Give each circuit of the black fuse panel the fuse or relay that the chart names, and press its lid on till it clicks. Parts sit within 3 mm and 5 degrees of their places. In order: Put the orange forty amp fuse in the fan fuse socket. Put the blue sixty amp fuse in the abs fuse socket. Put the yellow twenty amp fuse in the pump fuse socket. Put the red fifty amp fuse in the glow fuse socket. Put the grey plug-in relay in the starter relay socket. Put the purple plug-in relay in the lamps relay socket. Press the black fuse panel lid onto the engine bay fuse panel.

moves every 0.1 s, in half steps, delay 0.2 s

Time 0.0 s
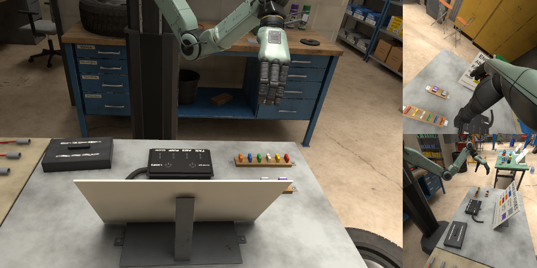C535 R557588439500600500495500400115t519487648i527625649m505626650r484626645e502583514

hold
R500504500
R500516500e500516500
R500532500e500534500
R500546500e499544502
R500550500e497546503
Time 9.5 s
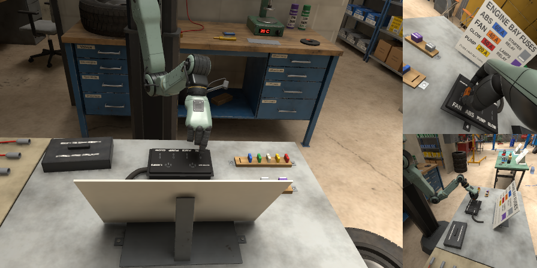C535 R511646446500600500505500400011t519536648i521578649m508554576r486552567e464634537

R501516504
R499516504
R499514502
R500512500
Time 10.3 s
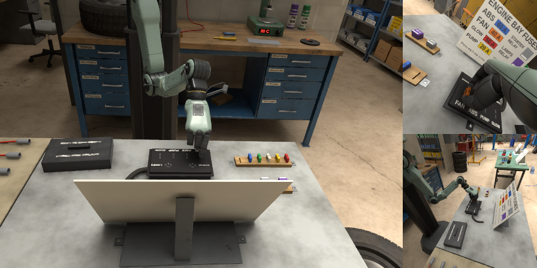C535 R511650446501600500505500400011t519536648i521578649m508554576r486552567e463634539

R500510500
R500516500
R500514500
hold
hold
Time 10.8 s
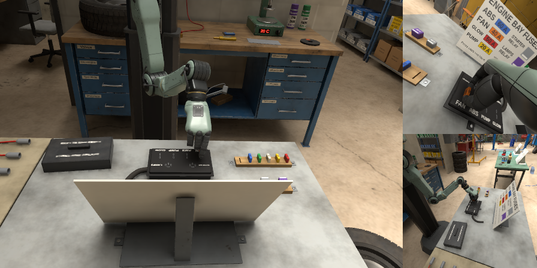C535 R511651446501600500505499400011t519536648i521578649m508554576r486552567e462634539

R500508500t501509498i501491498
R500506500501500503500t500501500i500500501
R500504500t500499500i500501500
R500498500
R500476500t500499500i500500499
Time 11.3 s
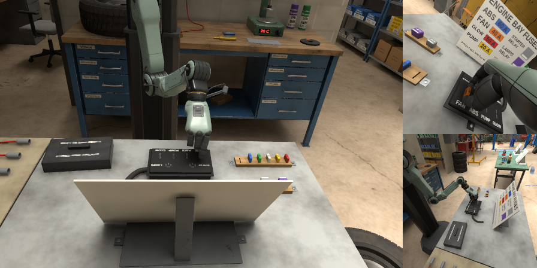C535 R511651446500600500505500400013t519535648i520580650m508554576r486552567e462634539

R499458504t500499500
R499468527t500495500i499504500m500500501r500500501
R500490547t500492500i499506500m500499506r500498505
R500510536m500498509r500496508
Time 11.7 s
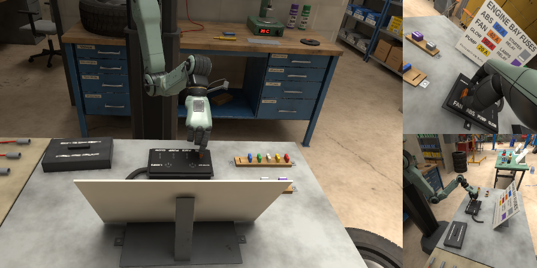C535 R511645447500600500505500400014t519534648i520580649m508554576r486552567e464634537

R500520513i500502500m500498509r500497508
R499524502m500500507r500499506
R498526499i500501501m500500503r500500504
R497530501i499502501m500501502r500500503
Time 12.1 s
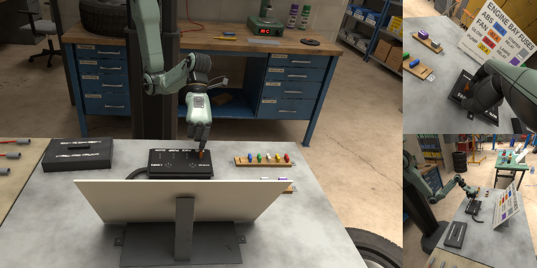C535 R511647453500600499505499400023t519526648i520585649m508551585r487548576e462635542

R497530501m500501502
R497526501i499503501
Ri499505502
hold
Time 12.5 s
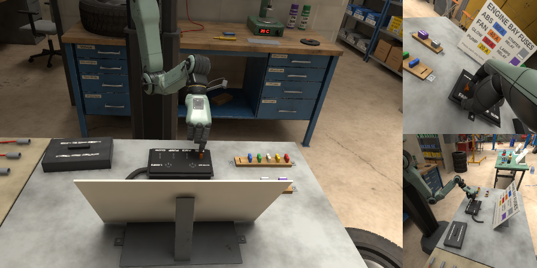C535 R511648453501600497505497400023t519526648i520584649m508552589r487548579e460636544

Ri499506502
R498522499i499507501
R498506499
R501486498i499508501
R506470496
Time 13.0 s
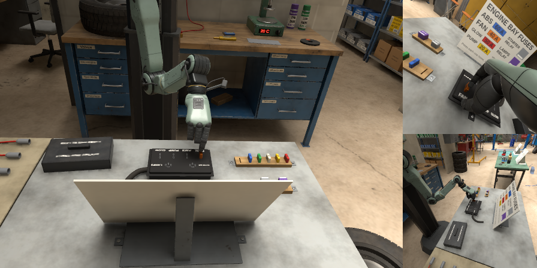C535 R511648453501600497505497400023t519526648i520584650m508553589r486548579e460636544

R515460499i500499500
R540466501i500496499
R566476498
R584488496
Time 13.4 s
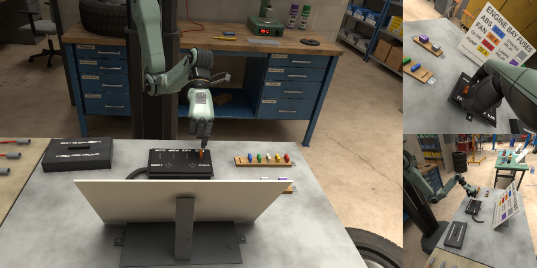C535 R514642453500600500505500400026t519526648i519590651m508553589r486548579e464635540

R592496497500498500500i500499500
R596498498
R596500500501498498500
R596508500
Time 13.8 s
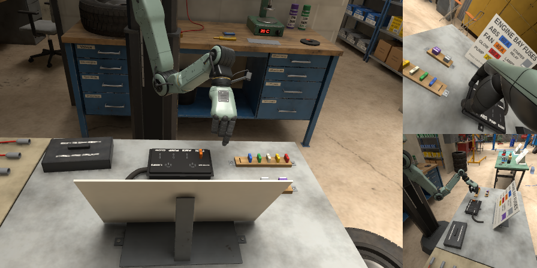C535 R533639453499600500505500400025t519526648i519587650m508553589r486548579e474630534

R588518497501498498500
R565532498
R539540499498498499500
R515536499
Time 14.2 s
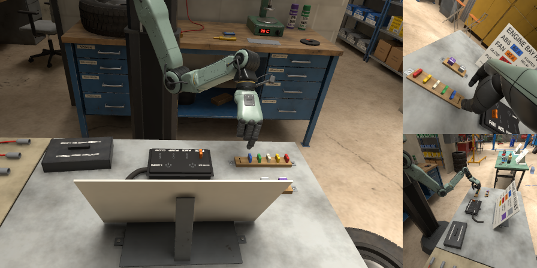C535 R553642452499600501507501400025t519526648i519587650m508553589r486548579e486625530

R502526501
R497514501
hold
R500502500
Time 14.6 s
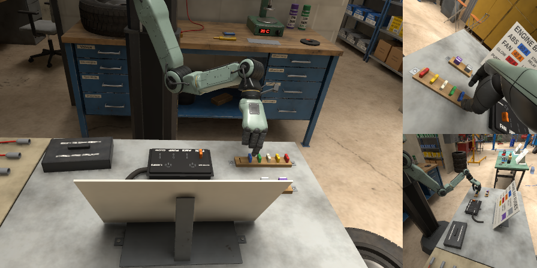C535 R556649452499600500507500400025t519526648i519587650m508553589r486548579e487625531

hold
hold
hold
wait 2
R500516500
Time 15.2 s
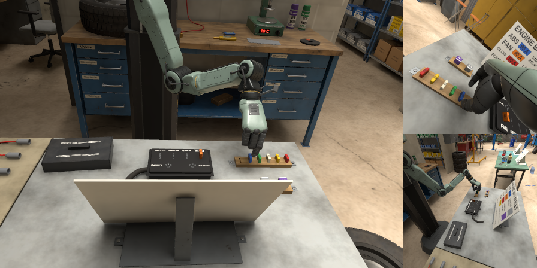C535 R556649452500600500507500400025t519526648i519587650m508553589r486548579e487625531

R500530500
R498534499
R498530499
R500522500
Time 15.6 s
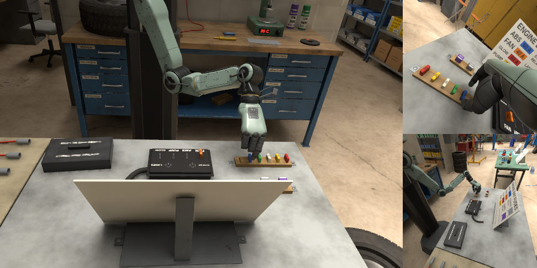C535 R556654452499600500507500400025t519526648i519587650m508553589r486548579e486626531

R499514502
R499508502
hold
R500500500
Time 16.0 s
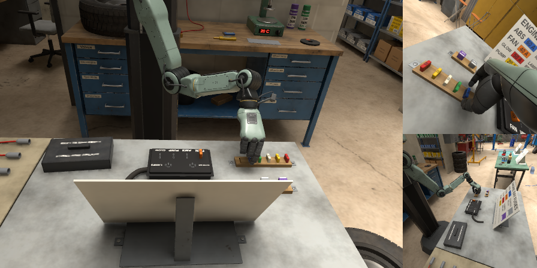C535 R556658452500600500507500400025t519526648i519587650m508553589r486548579e485627532

hold
Ri500498500
Rt500504500i500495500
Ri501495500
Ri500495500
Rt500503500i500495500
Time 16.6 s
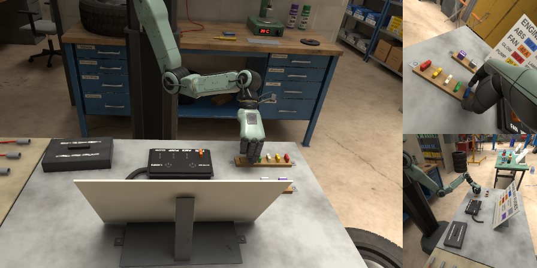C535 R556658452500600500507500400022t519528648i520584650m508553589r486548579e484627533

Rt500503500i500495500
Rt500503500i501495500
Rt500503500i501495500
Rt501500500i500498500
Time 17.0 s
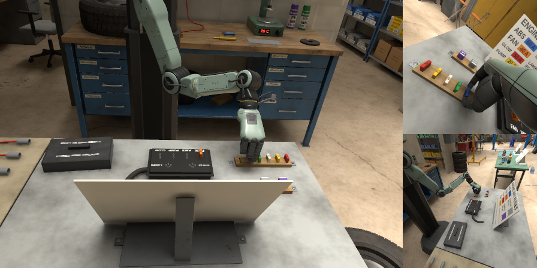C535 R556658452500600500507500400015t519531648i520578650m508553589r486548579e484627533

Rt501507499i501492498m500500499r500500499
Rt501514496i502486495m500500496r500500496
Rt502519495i503482494
R500496500m500500496r500500496
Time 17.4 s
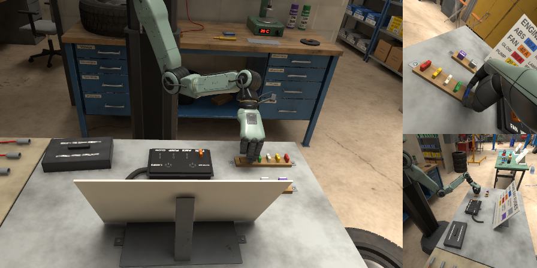C535 R556658452500600500507500400013t520532649i521576650m508553589r486549579e484627533

R500480500t502519495i503482494m500500496r500500497
R500458500m500500496r500500497
R496436499m500500496r500501497
R490422499
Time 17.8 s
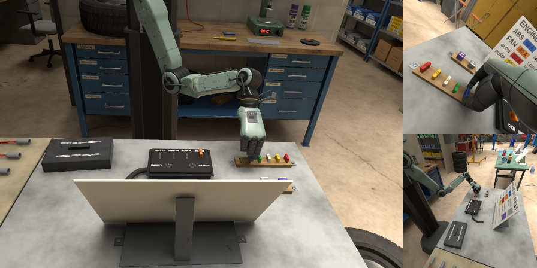C535 R556655452500600500507500400012t520533648i521575650m508553583r487549574e485626532

R465422496500502500500m500500496r500501497
R437430492
R413456488m500500497r500501497
R399482485502502501500
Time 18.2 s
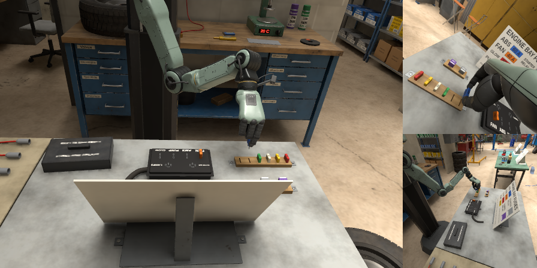C535 R551639452500600499506499400012t520533648i521575650m509553578r486550570e487625530

R395496486
R395500486
R395502486
R394504488
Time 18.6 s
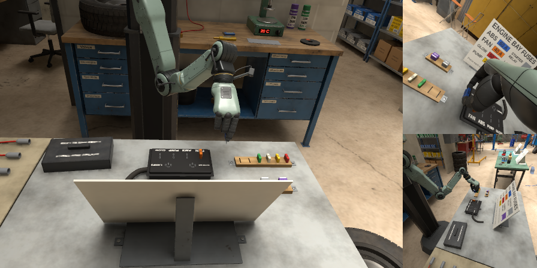C535 R529635449501600500506500400012t520533648i521575650m509553576r486551568e477628530

R400512488501502503500m500501499r500501499
R411522487
R439536491
R467544497
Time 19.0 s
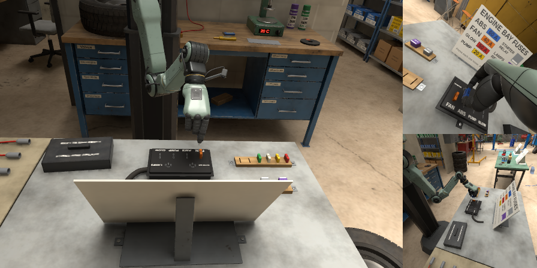C535 R506636446500600500505500400012t520533648i521575650m509554576r486551567e466632532

R487536500
R496524501
R500512500
hold
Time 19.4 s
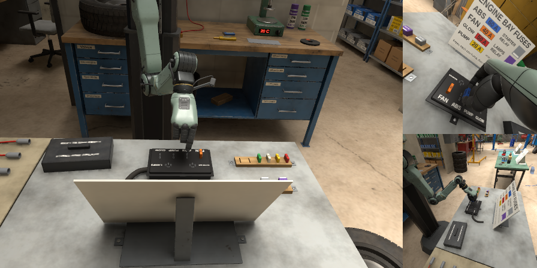C535 R500644445500600501505501400012t520533648i521575650m509554575r486552567e460634538

hold
hold
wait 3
R499508497
R499516497
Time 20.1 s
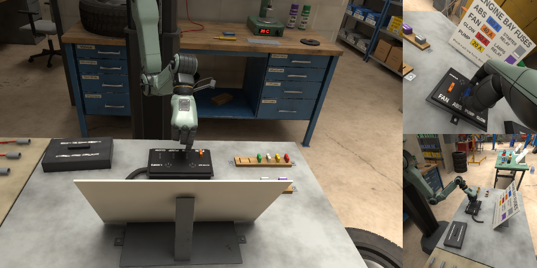C535 R500645445500600500505500400012t520533648i521575650m509554575r486552567e460635538

R500518500
R500514500
R500510500498500499500
R500510500
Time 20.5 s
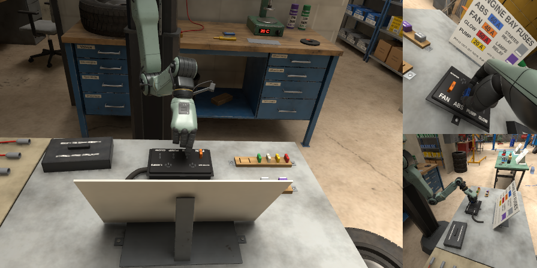C535 R500649445500600501505501400012t520533648i521575650m509554575r486552567e459635539

hold
hold
hold
R500510500
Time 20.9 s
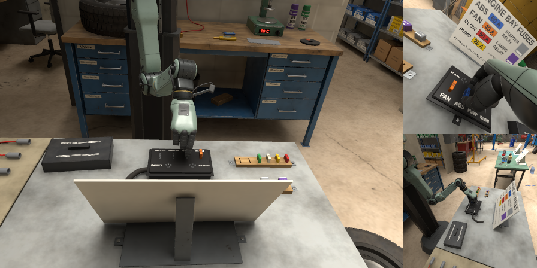C535 R500650445500600500505500400012t520533648i521575650m509554575r486552567e458635541

R500516500
hold
hold
Rt502514497i502487497
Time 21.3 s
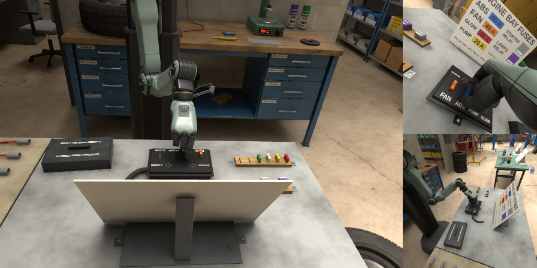C535 R500651445500600499505499400012t520533648i521575650m509554575r486552567e458635541

R498506499t501505499i501496499
R498502499t500499500i500501500
R501498498
R500480500t500499500
R501464504i500501500
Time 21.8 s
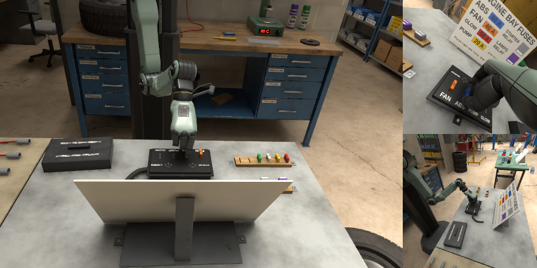C535 R499651445500600500505500400014t520532648i521576650m509554575r486552567e458635541

R500468530t500498500i499503500
R499488551t500494500i499508500m500499505r500498504
R499510538i499508500m500499507r500497507
R501522515t500497500m500500507r500498509
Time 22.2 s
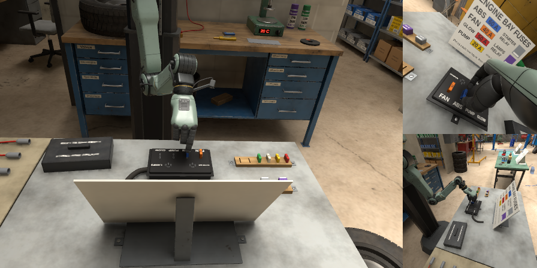C535 R500645447500600499505499400016t520531648i521578650m509554575r486552567e459635541

R499524502m499500507r500499507
R498526499i499502500m499500506r500500505
R497530501m500500503r500500503
R497530503i499503501m500500502r500500502
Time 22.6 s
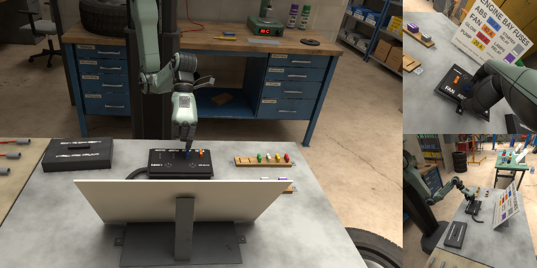C535 R500647452500600498505498400024t519526648i520585649m508553584r487549576e457636545

R497530501m500500502
hold
Ri499505502m500500502
Ri499506502m500500501
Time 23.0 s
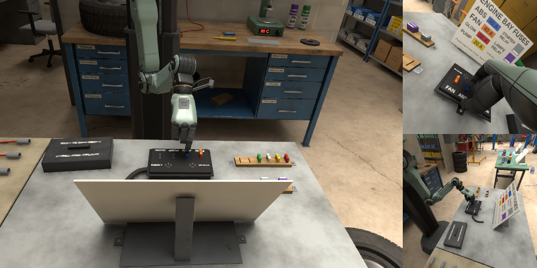C535 R500648452501600497505497400023t519526648i520584649m508553588r487548579e456637547

R499520502i499507502
R498506499i499508502
R501486496
R506470496i499506501
R518460498i500499499
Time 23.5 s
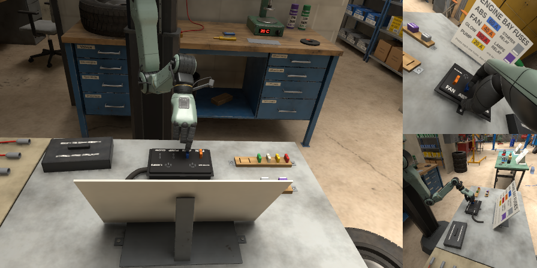C535 R499648452500600497505497400024t519526648i520586650m508552589r487548579e456637546

R542466502i500496499
R569476503
R591488501
R600496500
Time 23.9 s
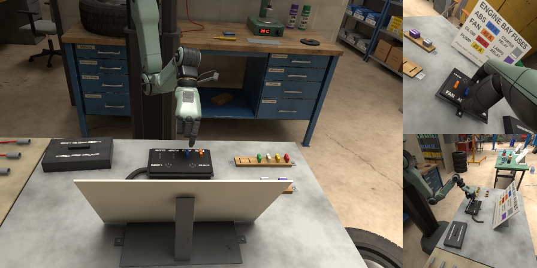C535 R504641452500600499505499400026t519526648i519589650m508552589r487548580e461635540

R601498502
R600498504501498498500
R600500504
R601500502
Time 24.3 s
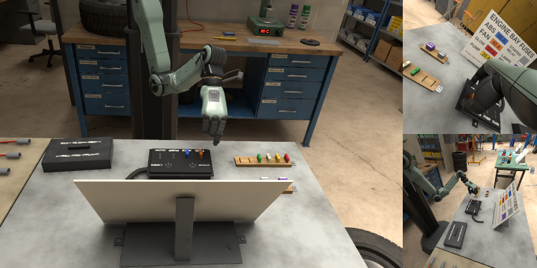C535 R525639452499600500505500400025t519526648i519588650m508552589r487548580e472631534

R603500503
R601500502
R601500502499498497500
R601500502
